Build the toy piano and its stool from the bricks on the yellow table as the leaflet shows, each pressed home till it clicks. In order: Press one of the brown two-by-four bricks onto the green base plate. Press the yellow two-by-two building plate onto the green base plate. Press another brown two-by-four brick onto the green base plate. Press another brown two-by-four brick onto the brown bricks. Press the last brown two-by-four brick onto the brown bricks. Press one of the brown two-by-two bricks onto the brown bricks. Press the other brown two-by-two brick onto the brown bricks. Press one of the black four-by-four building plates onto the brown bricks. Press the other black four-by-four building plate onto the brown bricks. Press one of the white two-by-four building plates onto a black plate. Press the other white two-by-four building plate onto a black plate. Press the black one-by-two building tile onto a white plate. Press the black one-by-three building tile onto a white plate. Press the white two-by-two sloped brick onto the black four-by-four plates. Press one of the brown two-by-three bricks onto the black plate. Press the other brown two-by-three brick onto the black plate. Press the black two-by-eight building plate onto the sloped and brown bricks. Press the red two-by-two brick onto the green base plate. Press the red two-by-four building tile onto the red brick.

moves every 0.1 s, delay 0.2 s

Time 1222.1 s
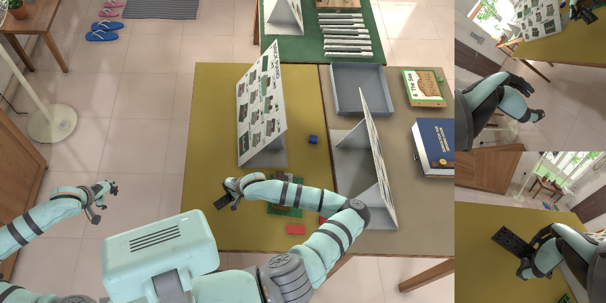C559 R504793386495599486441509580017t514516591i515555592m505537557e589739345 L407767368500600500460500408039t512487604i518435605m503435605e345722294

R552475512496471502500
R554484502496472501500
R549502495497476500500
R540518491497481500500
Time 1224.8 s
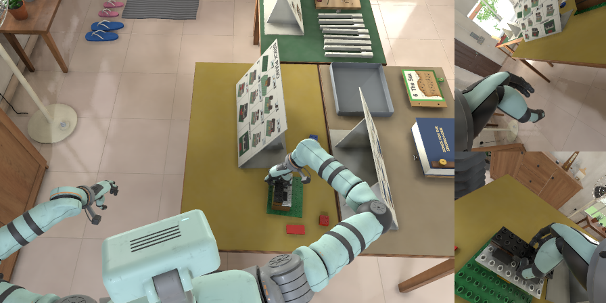C559 R545794394512597480403516518018t514516591i515556592m505537557e596730339 L407767368500600500460500408039t512487604i518435605m503435605e345722294

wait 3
Rt500501500i500498499
R500498499t499500500i500499500
Rt500499500i500501500
R500498499501500500500t500498500i500502500
R500495498503498502500t500497500i500503500
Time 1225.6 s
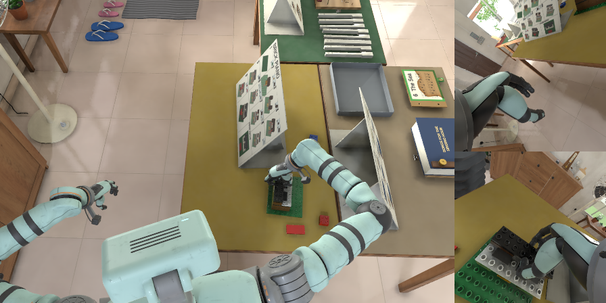C559 R545794394512597480403516518017t514516591i515555592m505537557e596730339 L407767368500600500460500408039t512487604i518435605m503435605e345722294

R500491498505496504500t500496500i500503500
R501491498506496505500i499507500m500500502
R502493497506496505500t500504500i500496500m500500505
R501494498504497504500t500506500
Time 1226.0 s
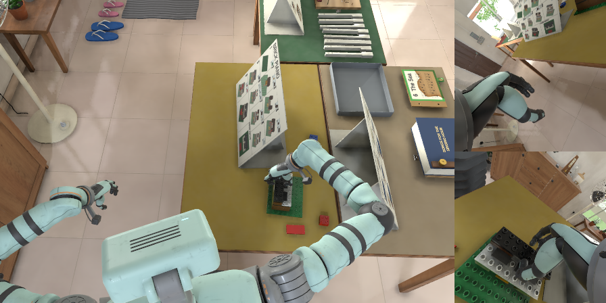C559 R545792394510598484402512516022t514513591i515558592m505537557e597729337 L407767368500600500460500408039t512487604i518435605m503435605e345722294

R500496499i500495500
R500498499t500505499i500494499
Ri500495500
R500499499t500504500i500495500
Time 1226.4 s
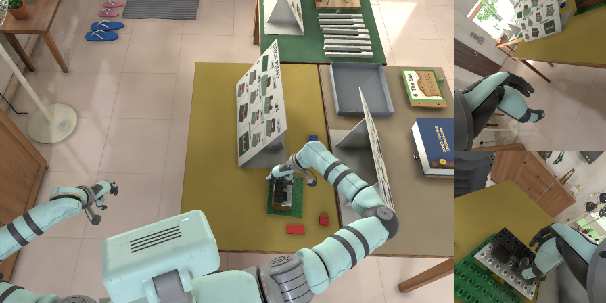C559 R545790394505599491401506512017t514517591i515555592m505537562e599728335 L407767368500600500460500408039t512487604i518435605m503435605e345722294

Rt501504500i501495500
Rt501504500i501495500
R500499499t501504500i501495500
R500500499t500504500i500495500
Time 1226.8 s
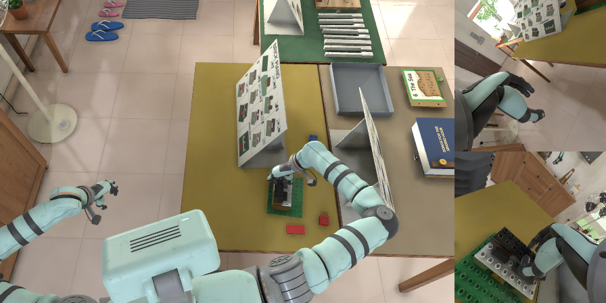C559 R545790394505599491401506512009t514521591i515550592m505537562e599728335 L407767368500600500460500408039t512487604i518435605m503435605e345722294

R500501499t500504500i500495500
R499501499t500504500
R499502499t500505499i500498499
R500506499t500505499
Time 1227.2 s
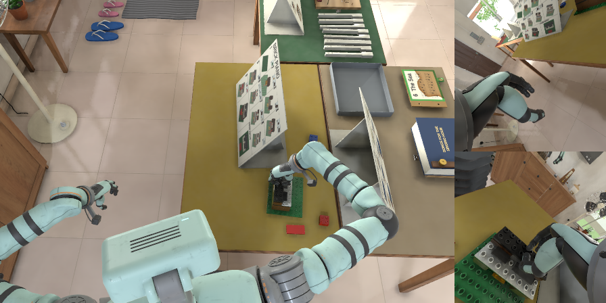C559 R545791394505599491401506512002t515526591i516544592m505537562e599729335 L407767368500600500460500408039t512487604i518435605m503435605e345722294

R501511499t500505500
R501514498500500499500t500504500
R502517498500500498500
R502518498499500496500
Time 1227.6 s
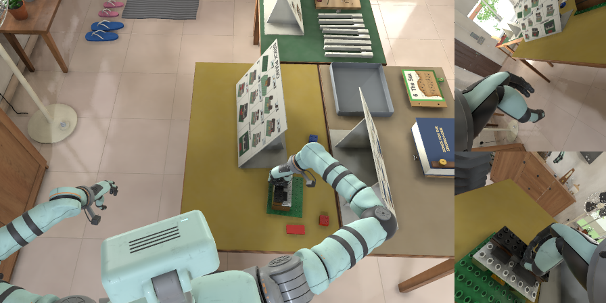C559 R545792394504599491401506512000t515531590i517541589m505537562e598730335 L407767368500600500460500408039t512487604i518435605m503435605e345722294

R502517498499499495500
R502516498499499496500
hold
R504515498
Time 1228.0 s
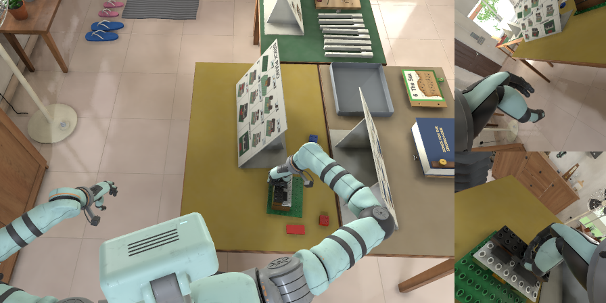C559 R544794394509599491401510512000t515531589i517540587m505537562e597731337 L407767367501600500460500408039t512487604i518435605m503435605e345722295

Ri499506505
R504514498
R504510498
R503504498i498506506
R502500498i498506506
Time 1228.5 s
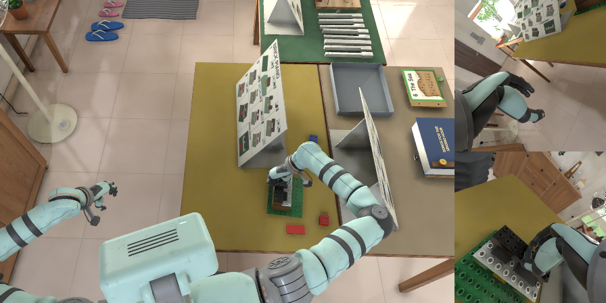C559 R544794394511599490401512512000t515531589i517540586m505537562e597731337 L407768368501600500460500408039t512487604i518435605m503435605e345722295

R502497498t500496501i498510505
R501494498t500494501i498513505
R500491498t500494500i498514504
R500482498i499507502
